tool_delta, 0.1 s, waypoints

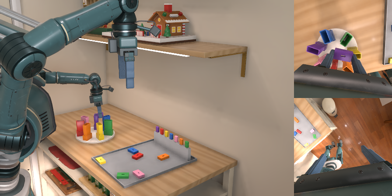R -61 197 855, 0 100 0, 24 0 -97, 110. L -274 592 1680, 9 100 5, 18 3 -98, 52. Base. Camera 737, 0 28 96, 100 1 0

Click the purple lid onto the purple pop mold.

R500500501 L480420503502503512490 B500500500
